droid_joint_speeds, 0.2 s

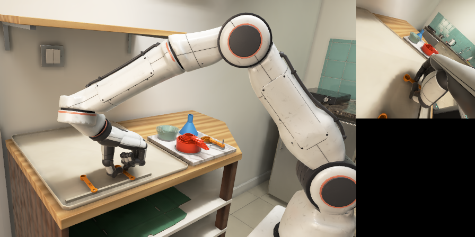R joints -31 34 90 -69 102 104, 589 137 889, 0 -13 -99, -2 -99 13, 0, tips 25 52 154, 26 79 156, 9 62 97, -14 57 87, -30 57 78. Torso joints 467. Base. Camera -15 648 1328, 60 -75 -30, -76 -64 9

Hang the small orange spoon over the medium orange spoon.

[0.00, 0.00, 0.00, 0.00, 0.00, 0.00, 1.00, 0.000, 0.000, 0.000, 0.000, 0.000, 0.000, 0.000, 0.001, -0.010, 0.000, 0.005, -0.006, 0.000, 0.003, -0.005, 0.000, 0.000, 0.000, 0.00]
